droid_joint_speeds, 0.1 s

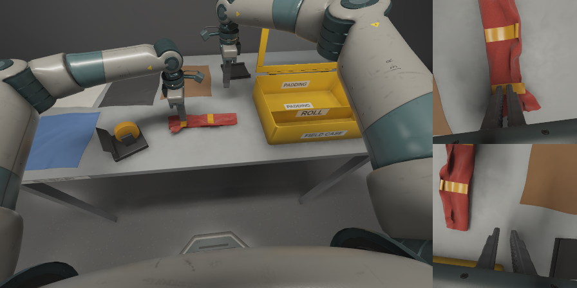R joints 99 15 -107 60 -75 82 -46, 761 -113 947, 0 0 -100, 100 -1 0, 22. L joints 87 25 -91 97 -98 86 -18, 632 80 887, 7 0 -100, -100 0 -7, 8. Torso joints 671. Base. Head -6 54. Camera 130 -7 1386, 57 -6 -82, -10 -100 0

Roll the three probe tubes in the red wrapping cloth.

[0.00, 0.00, 0.00, 0.00, 0.00, 0.00, 0.00, 0.82, -0.02, 0.00, -0.01, -0.01, -0.01, -0.01, 0.00, 0.93, 0.000, 0.000, 0.000, 0.00, 0.00, 0.00]
